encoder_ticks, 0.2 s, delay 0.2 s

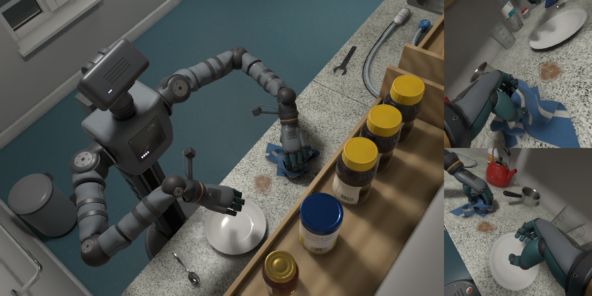R joints 91 38 -78 117 -104 66 -121, 410 20 1069, -14 26 -96, 88 48 0, 40, tips 15 19 124, 21 75 125, 4 74 125, -13 76 122, -28 77 109. L joints 37 78 -39 100 106 -52 -37, 450 286 970, 11 -11 -99, -69 71 -15, 45, tips 15 -17 125, 21 -77 125, 4 -77 125, -13 -77 122, -28 -80 109. Torso joints 752. Camera 866 -317 2136, -45 36 -82, 76 64 -14
3082,2483,1165,3381,864,2800,674,40,15,19,124,21,75,125,4,74,125,-13,76,122,-28,77,109,2473,2934,1609,3185,3252,1459,1625,45,15,-17,125,21,-77,125,4,-77,125,-13,-77,122,-28,-80,109,752

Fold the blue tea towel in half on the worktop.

3083,2483,1165,3382,863,2800,674,40,15,19,124,21,75,125,4,74,125,-13,75,122,-27,77,109,2545,2986,1653,3183,3267,1352,1700,45,15,-16,124,21,-77,125,4,-77,126,-13,-77,122,-28,-79,109,752
